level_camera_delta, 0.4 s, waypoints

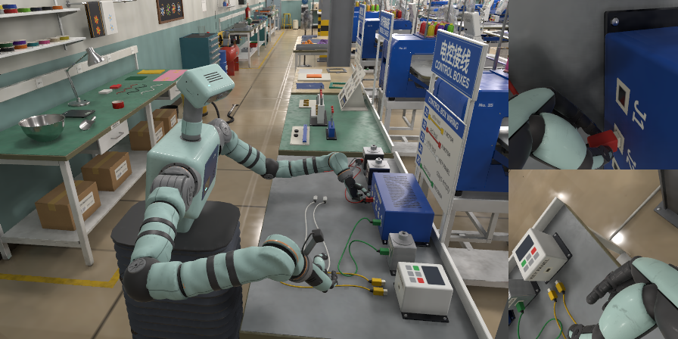R 159 589 723, 41 25 88, 45 78 -43, 17, tips 13 19 104, 13 60 105, 5 37 62. L 432 763 1340, 57 3 -82, 4 -100 -1, 3, tips 13 -29 103, 13 -51 105, 6 -37 53. Base. Camera 815, -1 42 91, 100 3 0

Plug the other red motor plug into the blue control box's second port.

R501500500500500500500 L511498498500500500497t506468483i507532482m500500501 B500500500
